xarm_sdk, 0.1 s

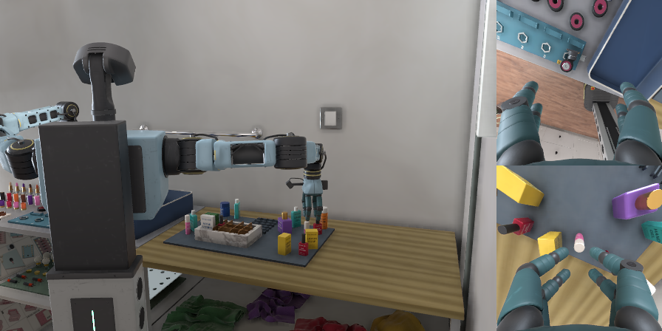R 320 -610 106, 0 0 -100, 100 4 0, 28, tips 19 -22 131, 19 22 131, -19 22 131, -19 -22 131. L 508 285 254, 0 0 -100, 0 -100 0, 112, tips 19 66 131, 19 -66 131, -19 -66 131, -19 66 131. Base. Camera -1180 -402 599, 98 1 -20, 0 -100 -2
right.set_servo_cartesian([319.8, -610.0, 106.0, -179.9, -0.2, 92.1])
right.set_gripper_position(214)
right.move_thumb(18.9, -22.2, 130.7)
right.move_index(18.6, 22.1, 131.0)
right.move_middle(-18.6, 21.9, 131.0)
right.move_ring(-18.6, -21.7, 131.0)
left.set_servo_cartesian([508.4, 284.8, 254.1, -180.0, 0.1, 0.0])
left.set_gripper_position(850)
left.move_thumb(18.6, 66.1, 131.0)
left.move_index(18.6, -66.1, 131.0)
left.move_middle(-18.6, -66.1, 131.0)
left.move_ring(-18.6, 66.1, 131.0)
base.move(0.0, 0.0, 0.0)

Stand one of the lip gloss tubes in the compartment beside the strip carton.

right.set_servo_cartesian([319.8, -610.0, 96.4, -179.9, -0.2, 92.0])
right.set_gripper_position(212)
right.move_index(18.6, 22.0, 130.9)
right.move_middle(-18.6, 21.5, 130.3)
right.move_ring(-18.6, -21.2, 130.4)
left.set_servo_cartesian([508.4, 284.7, 254.1, -180.0, 0.1, 0.0])
base.move(0.0, -0.1, 0.0)
